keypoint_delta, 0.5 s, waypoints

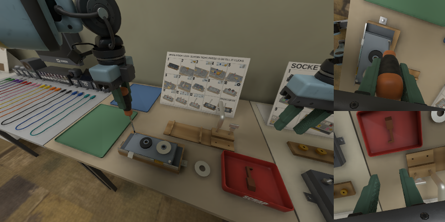R 308 210 186, 0 100 0, -96 0 29, 32. L -131 205 286, 1 100 1, 25 -1 97, 29. Base. Camera 419, 0 65 76, 100 0 0

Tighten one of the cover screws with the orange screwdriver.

R500500500 L501507499484500473516500529
